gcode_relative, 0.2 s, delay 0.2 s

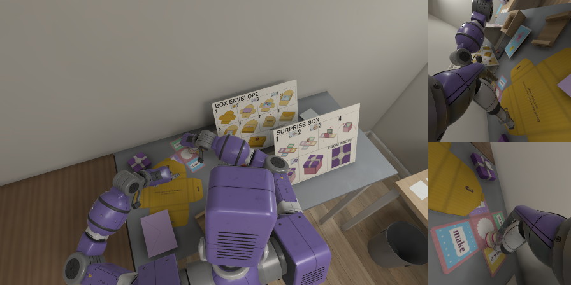R 672 -43 33, 26 -23 -94, 66 75 0, 12, tips 15 29 124, 15 66 125, 7 45 63, -10 43 56. L 507 121 113, 42 -5 -91, 0 100 -5, 72, tips 15 12 123, 15 -106 124, 7 -44 75, -10 -41 66. Base. Camera -8 86 1080, 53 -19 -83, -33 -94 0

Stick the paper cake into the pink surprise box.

T1 G91 G1 X0.0 Y0.0 Z0.0 A0.0 B0.0 C0.0 S0.0
T2 G91 G1 X-3.4 Y-2.0 Z-3.0 A1.0 B1.2 C-1.0 S72.0
